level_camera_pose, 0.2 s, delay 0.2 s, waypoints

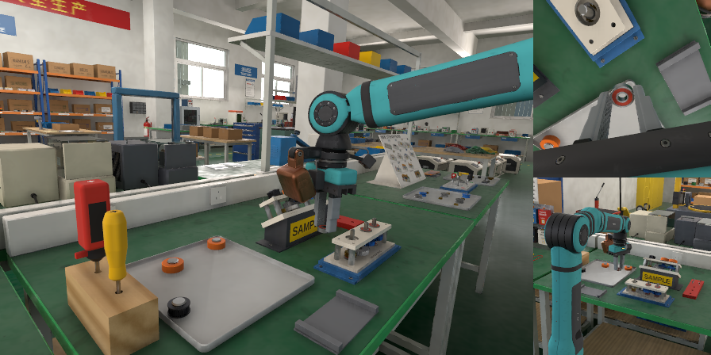R 131 215 633, -1 100 0, 47 0 -88, 29. Camera 340, 1 19 98, 100 -4 0
R533554408499600500547500412029

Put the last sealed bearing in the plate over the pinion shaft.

R549551422500600500570500429001
